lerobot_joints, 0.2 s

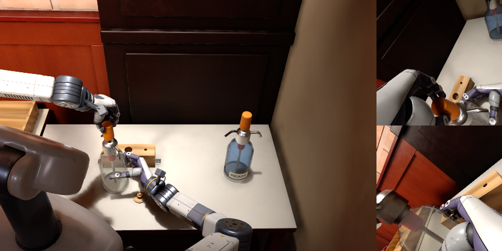R joints 58 14 -99 73 -132 -24 -77, 512 187 871, -34 94 0, 94 34 0, 89, tips 15 -7 124, 21 97 127, 4 96 126, -13 96 123, -28 104 102. L joints 130 55 -121 124 76 -61 65, 504 197 1060, 0 1 -100, -99 13 0, 26, tips 15 -28 124, 23 -68 126, 6 -69 125, -10 -41 57, -22 -41 52. Torso joints 676. Base. Camera -170 -382 1884, 66 30 -69, 44 -90 4
{"right_j1.pos": 57.6, "right_j2.pos": 14.5, "right_j3.pos": -99.0, "right_j4.pos": 73.0, "right_j5.pos": -131.7, "right_j6.pos": -24.4, "right_j7.pos": -76.9, "right_grip.pos": 93, "right_thumb_x.pos": 15.2, "right_thumb_y.pos": -7.5, "right_thumb_z.pos": 124.4, "right_index_x.pos": 20.7, "right_index_y.pos": 97.4, "right_index_z.pos": 126.5, "right_middle_x.pos": 4.0, "right_middle_y.pos": 95.6, "right_middle_z.pos": 126.2, "right_ring_x.pos": -12.6, "right_ring_y.pos": 96.3, "right_ring_z.pos": 123.2, "right_little_x.pos": -28.5, "right_little_y.pos": 104.4, "right_little_z.pos": 102.2, "left_j1.pos": 129.8, "left_j2.pos": 55.0, "left_j3.pos": -121.2, "left_j4.pos": 124.4, "left_j5.pos": 76.1, "left_j6.pos": -61.5, "left_j7.pos": 65.2, "left_grip.pos": 27, "left_thumb_x.pos": 15.3, "left_thumb_y.pos": -27.7, "left_thumb_z.pos": 124.2, "left_index_x.pos": 23.5, "left_index_y.pos": -68.0, "left_index_z.pos": 125.7, "left_middle_x.pos": 5.8, "left_middle_y.pos": -69.3, "left_middle_z.pos": 124.8, "left_ring_x.pos": -10.1, "left_ring_y.pos": -41.4, "left_ring_z.pos": 57.0, "left_little_x.pos": -21.6, "left_little_y.pos": -41.2, "left_little_z.pos": 51.6, "t1.pos": 675.5, "forward.pos": 0.0, "left.pos": 0.0, "turn_left.pos": 0.0}

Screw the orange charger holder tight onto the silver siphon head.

{"right_j1.pos": 57.8, "right_j2.pos": 14.4, "right_j3.pos": -99.1, "right_j4.pos": 72.8, "right_j5.pos": -131.7, "right_j6.pos": -24.5, "right_j7.pos": -76.6, "right_grip.pos": 77, "right_thumb_x.pos": 14.8, "right_thumb_y.pos": 19.5, "right_thumb_z.pos": 127.4, "right_index_x.pos": 20.4, "right_index_y.pos": 92.3, "right_index_z.pos": 127.6, "right_middle_x.pos": 4.7, "right_middle_y.pos": 80.1, "right_middle_z.pos": 125.8, "right_ring_x.pos": -11.6, "right_ring_y.pos": 91.3, "right_ring_z.pos": 124.2, "right_little_x.pos": -28.5, "right_little_y.pos": 104.5, "right_little_z.pos": 102.1, "left_j1.pos": 126.5, "left_j2.pos": 60.5, "left_j3.pos": -118.6, "left_j4.pos": 119.8, "left_j5.pos": 89.6, "left_j6.pos": -51.7, "left_j7.pos": 29.7, "left_grip.pos": 12, "left_thumb_x.pos": 15.2, "left_thumb_y.pos": -40.4, "left_thumb_z.pos": 121.1, "left_index_x.pos": 23.5, "left_index_y.pos": -61.1, "left_index_z.pos": 123.7, "left_middle_x.pos": 5.9, "left_middle_y.pos": -64.3, "left_middle_z.pos": 122.9, "left_ring_x.pos": -10.5, "left_ring_y.pos": -41.7, "left_ring_z.pos": 56.8, "left_little_x.pos": -21.3, "left_little_y.pos": -41.3, "left_little_z.pos": 51.6, "t1.pos": 675.5, "forward.pos": 0.0, "left.pos": -0.1, "turn_left.pos": 0.0}
